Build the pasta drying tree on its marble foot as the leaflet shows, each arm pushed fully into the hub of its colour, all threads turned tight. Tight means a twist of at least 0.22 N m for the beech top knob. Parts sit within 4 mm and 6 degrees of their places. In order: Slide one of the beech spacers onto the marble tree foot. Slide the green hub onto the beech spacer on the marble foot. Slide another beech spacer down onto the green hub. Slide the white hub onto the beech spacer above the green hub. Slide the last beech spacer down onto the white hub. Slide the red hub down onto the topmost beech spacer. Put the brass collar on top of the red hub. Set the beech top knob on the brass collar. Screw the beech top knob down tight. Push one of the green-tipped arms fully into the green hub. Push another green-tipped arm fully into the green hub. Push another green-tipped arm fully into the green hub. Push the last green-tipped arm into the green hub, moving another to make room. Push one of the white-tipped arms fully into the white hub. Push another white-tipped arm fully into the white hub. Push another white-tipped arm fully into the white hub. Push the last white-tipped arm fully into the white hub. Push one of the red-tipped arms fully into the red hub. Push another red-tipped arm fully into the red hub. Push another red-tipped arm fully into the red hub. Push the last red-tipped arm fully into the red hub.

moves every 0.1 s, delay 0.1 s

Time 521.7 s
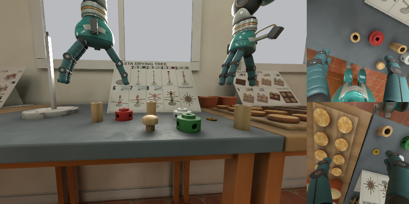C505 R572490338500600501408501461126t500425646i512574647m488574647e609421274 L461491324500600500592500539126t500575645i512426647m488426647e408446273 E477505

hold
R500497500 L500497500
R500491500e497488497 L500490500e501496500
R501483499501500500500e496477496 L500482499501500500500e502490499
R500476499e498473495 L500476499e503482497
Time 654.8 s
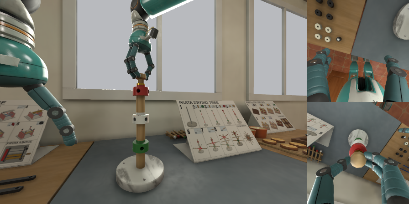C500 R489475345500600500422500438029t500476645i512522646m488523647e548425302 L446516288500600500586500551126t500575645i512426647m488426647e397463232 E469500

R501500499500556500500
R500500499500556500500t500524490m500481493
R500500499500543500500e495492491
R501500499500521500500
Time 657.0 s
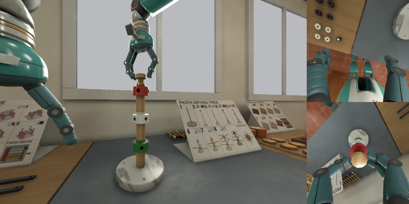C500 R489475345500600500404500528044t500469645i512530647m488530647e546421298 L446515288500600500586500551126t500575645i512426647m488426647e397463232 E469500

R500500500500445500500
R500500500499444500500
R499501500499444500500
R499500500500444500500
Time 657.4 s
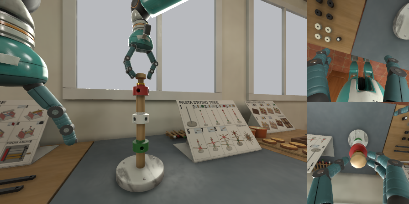C500 R489475345500600500414500449044t500469645i512530647m488530647e549424301 L446515288500600500586500551126t500575645i512426647m488426647e397463232 E469500

R500500500500444500500
R500500500500444500500e502505504
R500500500500444500500
R500500499499443500500
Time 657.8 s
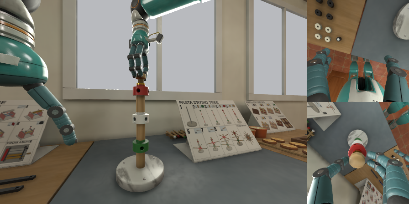C500 R489475345500600500481500402044t500469645i512530647m488530647e550428304 L446515288500600500586500551126t500575645i512426647m488426647e397463232 E469500

R500501500499444500500
R500500501500444500500
R500500500500444500500e502504503
R500500499499444500500
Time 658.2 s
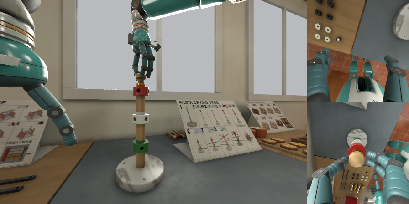C500 R489475345500600500562500422044t500469645i512530647m488530647e551431307 L446516288501600500586500551126t500575645i512426647m488426647e397463232 E469500

R500499499500444500500
R500499500500444501500
R500501500499443500500
R500501500499444500500e499505503
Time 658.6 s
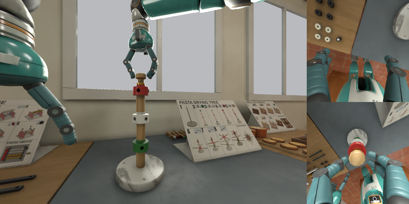C500 R489474345500600500600500496044t500469645i512530647m488530647e552434309 L446515288500600500586500551126t500575645i512426647m488426647e397463232 E469500

R499500500500444500500
R499499500500444501500
R500501500500444500500
R501500501500444500500
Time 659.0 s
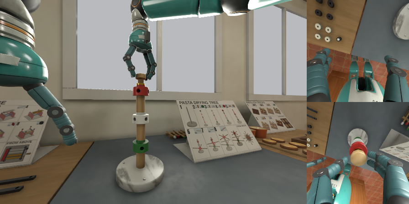C500 R489475345500600500568500573044t500469645i512530647m488530647e552437310 L446516288500600500586500551126t500575645i512426647m488426647e397463232 E469500

R500500500499444500500
R500500500499444500500e499503502
R500500500500444500500
R500500500500444500500
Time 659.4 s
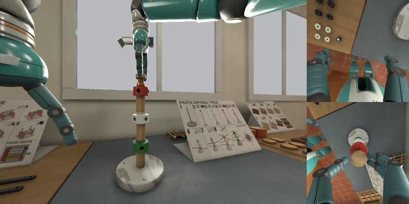C500 R489475345500600500489500599044t500469645i512530647m488530647e551439312 L446515288500600500586500551126t500575645i512426647m488426647e397463232 E469500

R500500500500444500500
R500500500500457500500
R500500500500479500500
hold
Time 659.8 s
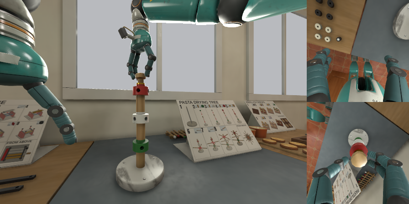C500 R489474345500600500423500563044t500469645i512530647m488530647e551441313 L446515288500600500586500551126t500575645i512426647m488426647e397463232 E469500

hold
Rt500503501i500496500m500495500
Rt500510501i500490500m500494500
Rt500504500i500495500m500494500
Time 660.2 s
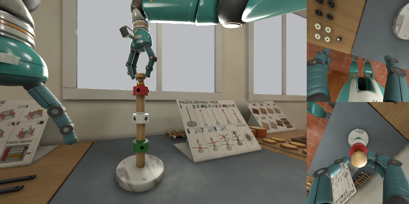C500 R489475345500600500420500560040t500471646i512528647m488528647e551441313 L446515288500600500586500551126t500575645i512426647m488426647e397463232 E469500

Rt500506500i500495500m500499500
Rt500506498i500496499m500495499
Rt500517494i500488496m500487496
Rt500525489i500480493m500479493
Rt500525488i500479492m500478492
Rt500525489i500479493
Rm500478492
R500499500500504500500t500525489
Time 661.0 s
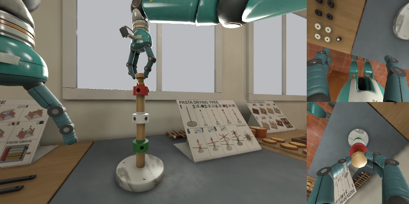C500 R489475345500600500420500560029t500478645i512523646m488525646e552441313 L446515288500600500586500551126t500575645i512426647m488426647e397463232 E469500

R500500500500524500500
R500500500500545500500e500493496
R500500500500554500500
R501500500500556500500
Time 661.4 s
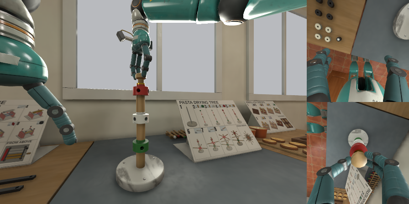C500 R489475345500600500455500589029t500478645i512523646m488525646e552440312 L446515288500600500586500551126t500575645i512426647m488426647e397463232 E469500

R501500500500556500500
R502500500500556499500
R502500500500556499500
R502500500500557500500e501492495
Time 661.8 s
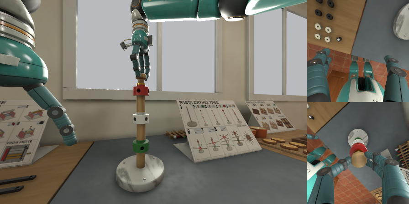C500 R488475345500600500537500593029t500478645i512523646m488524646e552438311 L446516288501600500586500551126t500575645i512426647m488426647e397463232 E469500

R503500499500557500500
R503500499500556500500
R503500498500556499500
R503500498500557499500
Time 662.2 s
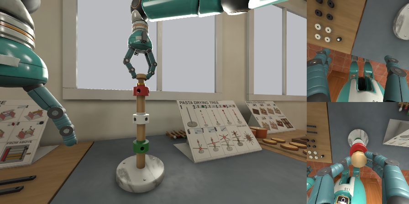C500 R488475345499600501595500532029t500477645i512523646m488524646e552436309 L446516288501600500586500551126t500575645i512426647m488426647e398463232 E469500

R503500497500556499500e500492495
R503500497500556500500
R502500497500556500500
R502500496499556499500
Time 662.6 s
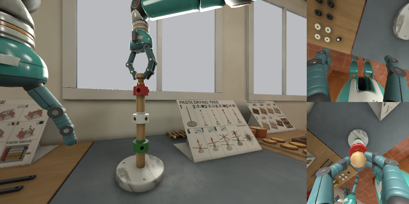C500 R489475346499600501586501449029t500476645i512522646m488523646e551432308 L446516288501600500586500551126t500575645i512426647m488426647e397463232 E469500

R502500496499556499500e498491493
R501500496500556499500
R501500496500556500500
R501500497500556500500i500482493m500481493
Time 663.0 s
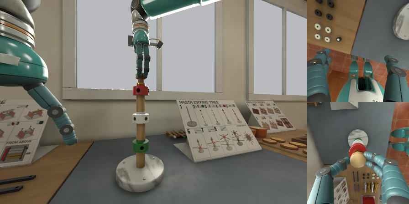C500 R489475346500600501518501402029t500476645i512521646m488523646e550429305 L446515288501600500586500551126t500575645i512426647m488426647e397463232 E469500

R501500497499556500500
R500500497499556500500
R500500497500556499500e496492492
R500500498500556499500
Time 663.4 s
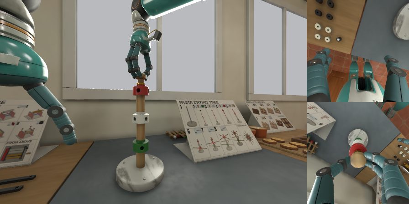C500 R489475345500600500437500422029t500476645i512522646m488523646e550427303 L446515288500600500586500551126t500575645i512426647m488426647e397463232 E469500

R500500498500556500500
R500500498500556500500
R501500499500557500500e494491491
R500500499500552500500
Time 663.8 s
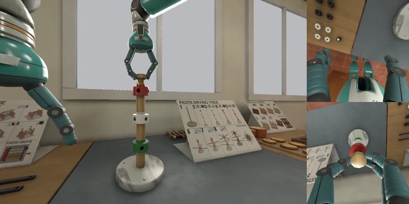C500 R489475345500600500400500496029t500477645i512522646m488524646e548424300 L446516288501600500586500551126t500575645i512426647m488426647e397463232 E469500

R501500499500533500500
hold
hold
hold
